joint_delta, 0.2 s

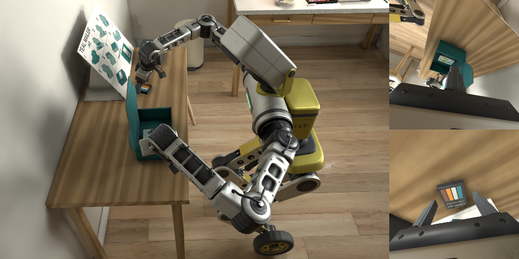R joints 106 54 -108 92 84 -76 60, 536 -323 25, 28 -11 -95, 37 93 0, 84. L joints 110 62 -84 101 121 -80 -29, 443 194 186, 16 -54 -82, 96 29 0, 0. Torso joints 204. Base. Camera 357 860 985, -4 -68 -73, -100 6 0

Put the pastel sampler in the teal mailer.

R491501498502493509503500 L500500500500500500500501 B500500500
